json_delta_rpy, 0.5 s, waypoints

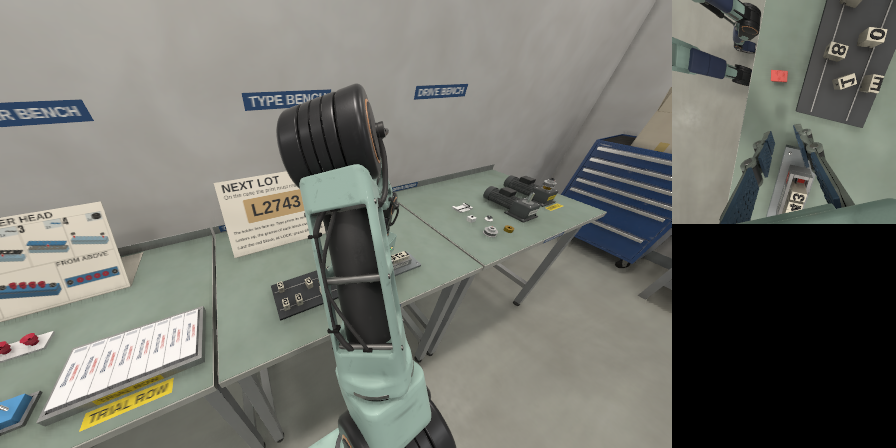R 390 -230 69, 1 -1 -100, 89 46 0, 36. Base. Camera -1 96 633, 73 -37 -58, -45 -89 0

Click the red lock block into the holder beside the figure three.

{"arm": {"position": {"x": -15.7, "y": 56.5, "z": 2.2}, "rotation": {"roll": 0.0, "pitch": -0.1, "yaw": -10.5}}, "base": {"forward": 0.0, "left": 0.1, "turn_left": 0.0}}
